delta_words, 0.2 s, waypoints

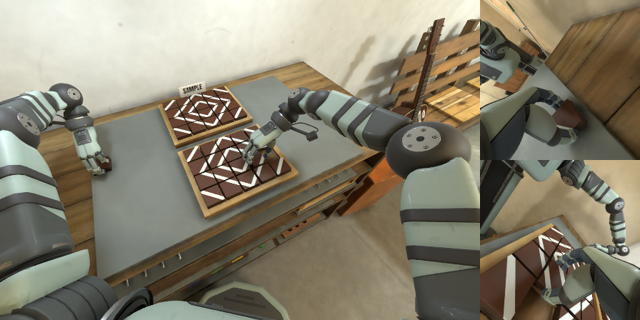R 53 469 376, -17 98 -10, -88 -20 -44, 45, tips 13 10 105, 20 68 105, 5 68 106, -9 36 46. L -435 490 367, 0 100 1, -43 -1 90, 45, tips 13 -10 104, 20 -67 105, 6 -68 105, -9 -34 52. Base. Camera 522, 0 79 62, 100 0 0

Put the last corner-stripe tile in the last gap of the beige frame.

R right 1 down 1 away 1 tipaway 1 tipleft 1 close 15t501514498i499492499m500492499r500500500 L close 15t501483498i499510499m500509498r500500498 B500500500
